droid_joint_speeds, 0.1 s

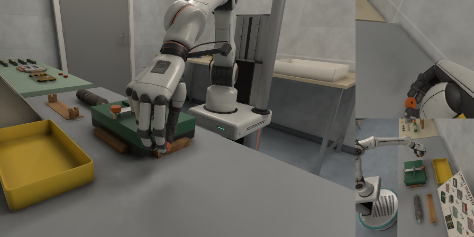R joints -25 21 89 -15 38 -1, 691 305 899, 0 0 -100, 94 34 0, 21, tips 22 46 176, 33 89 178, 9 87 177, -15 61 80, -31 59 72. Torso joints 362. Camera 1016 686 1145, -65 -67 -35, -73 68 4

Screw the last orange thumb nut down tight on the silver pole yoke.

[0.00, 0.00, 0.00, 0.00, 0.00, 0.00, 0.96, 0.000, 0.000, 0.000, 0.000, 0.000, 0.000, 0.000, 0.000, 0.000, 0.000, 0.000, 0.000, 0.000, 0.000, 0.000, 0.000]
